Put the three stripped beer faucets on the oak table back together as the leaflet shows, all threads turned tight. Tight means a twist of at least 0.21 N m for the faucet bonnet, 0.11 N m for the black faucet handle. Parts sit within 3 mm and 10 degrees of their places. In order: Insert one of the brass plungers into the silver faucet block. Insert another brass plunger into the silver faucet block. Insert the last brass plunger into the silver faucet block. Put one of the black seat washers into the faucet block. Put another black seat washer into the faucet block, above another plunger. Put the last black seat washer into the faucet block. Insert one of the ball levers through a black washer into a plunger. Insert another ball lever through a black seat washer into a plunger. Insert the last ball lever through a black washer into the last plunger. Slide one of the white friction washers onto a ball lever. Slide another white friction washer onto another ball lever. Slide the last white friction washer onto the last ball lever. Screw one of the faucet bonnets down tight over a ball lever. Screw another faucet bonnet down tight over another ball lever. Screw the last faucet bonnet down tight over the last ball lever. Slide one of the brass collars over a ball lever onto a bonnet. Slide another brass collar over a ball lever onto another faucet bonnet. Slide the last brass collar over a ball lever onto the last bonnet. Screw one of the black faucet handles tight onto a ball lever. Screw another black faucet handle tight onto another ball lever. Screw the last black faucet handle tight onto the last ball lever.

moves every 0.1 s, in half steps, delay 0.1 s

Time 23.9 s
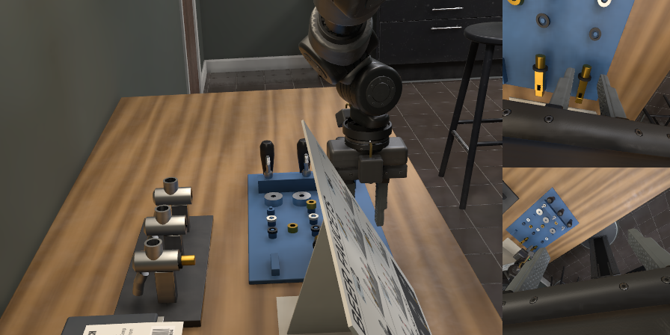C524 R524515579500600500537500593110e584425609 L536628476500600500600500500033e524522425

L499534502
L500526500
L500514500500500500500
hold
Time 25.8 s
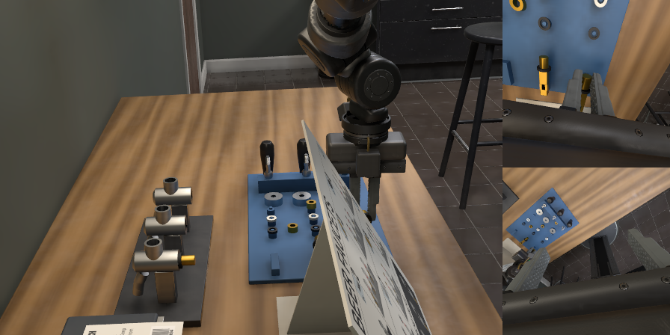C524 R524515579500600500537500593110e584425609 L535622476499600501600501493013e523520425

L480422498498540499500
L476426497500542500500
L470428497500542500500e507454492
L466432496498540499500
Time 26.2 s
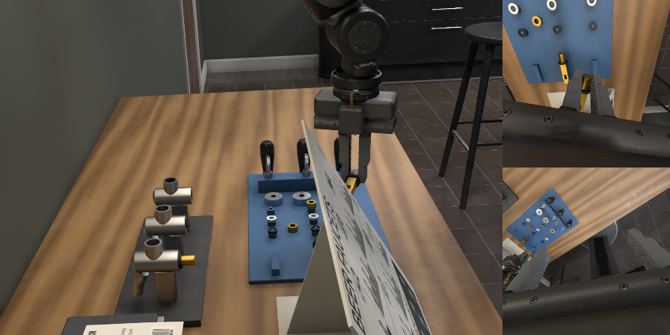C524 R524515580500600500537500593110e584425609 L531606475500600501594501466013e525511421

L458436495498540499500
L451440495500540500500
L443450495500540500500
L437460493500540500500
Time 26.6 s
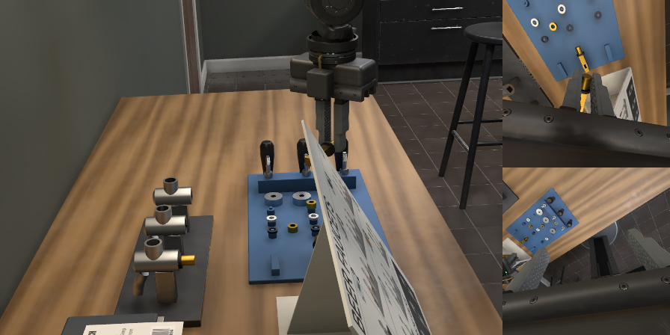C524 R524515580500600500537500593110e584425609 L522594474500600500580500441013e527503419

L431472493500540500500
L429484493499540502500
L431500493497540501500
L433514494499540502500
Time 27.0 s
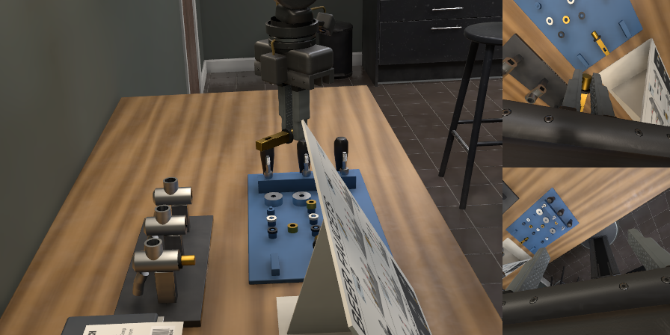C524 R524515579500600500537500593110e584425609 L508589473500600500560500420013e527500419

L437530495500540500500e479502521
L443542495499540502500e476506522
L451554495499540502500e477514526
L459562496499540502500
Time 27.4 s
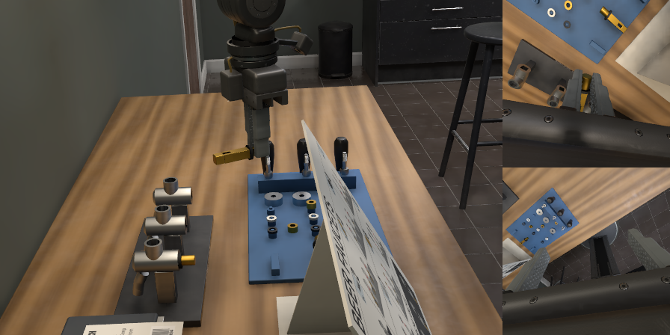C524 R524515579500600500537500593110e584425609 L496596472500600500536500407013e522501423

L468572496499538502500
L476576497499534502500
L486576498499530502500
L490568499502524501500
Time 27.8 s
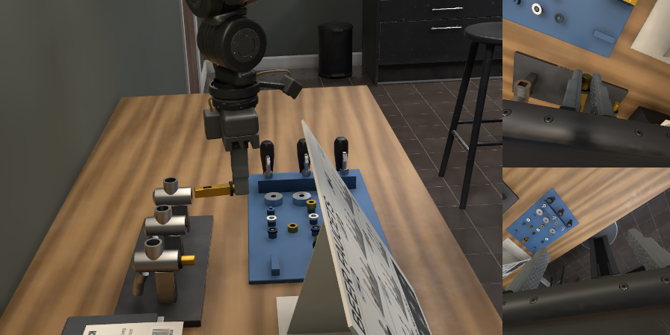C524 R524515579500600500537500593110e584425609 L489610471500600499511499401013e518506428

L494556500502518501500
L498544499501512503500
L500528500499506502500
L500514500
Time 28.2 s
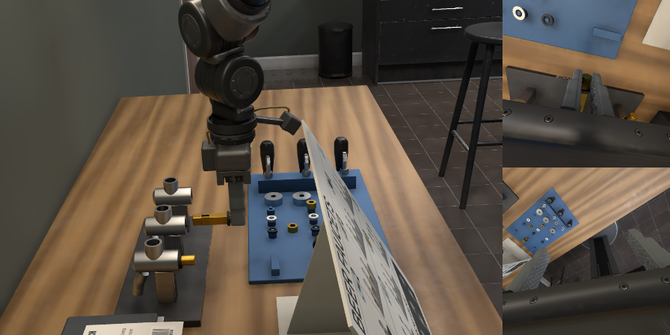C524 R524515579500600500537500593110e584425609 L488622471500600500499500400013e516513432

hold
hold
L502500501
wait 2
L494498500
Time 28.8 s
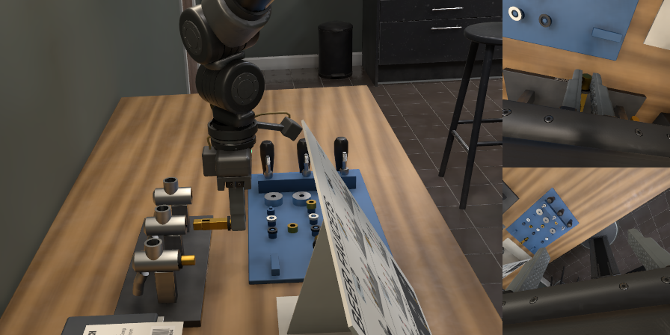C524 R524515579500600500537500593110e584425609 L488623471500600500499500400013e516514432

L489498501
L482498503
L483498501
L485498502
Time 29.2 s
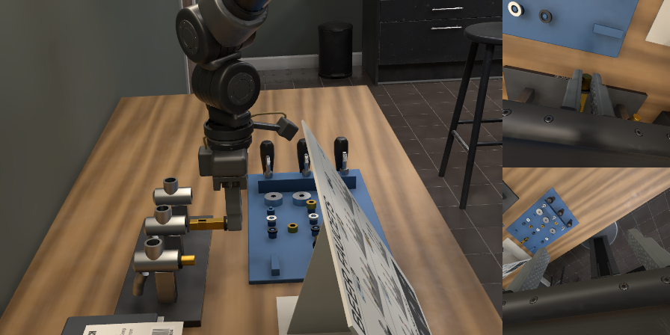C524 R524515579500600500537500593110e584425609 L486623471500600500499500400013e515514433

L489500501
L494500500
hold
hold
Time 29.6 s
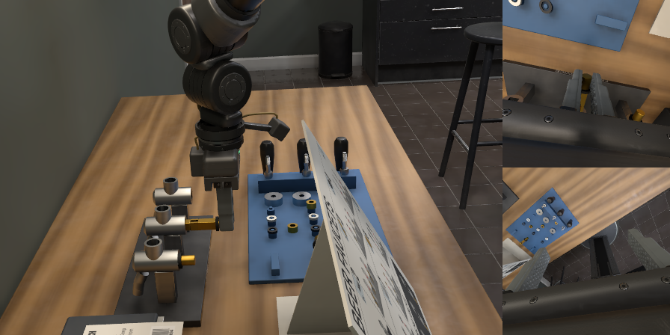C524 R524515579500600500537500593110e584425609 L484623471500600500499500400013e514514435

L491498501e493492508
L479498502
L466498502
L460500500
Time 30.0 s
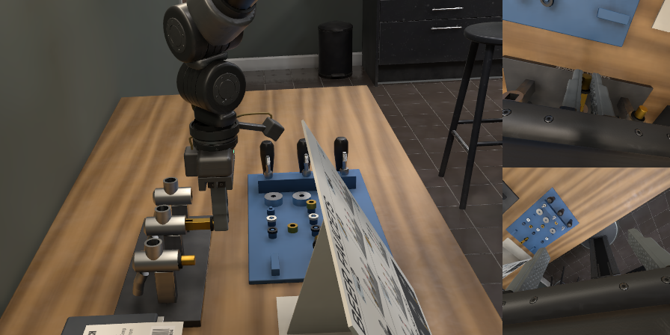C524 R524515579500600500537500593110e584425609 L481623471500600500499500400013e513513436

L462500501
L468498501
L479498500
L485498502
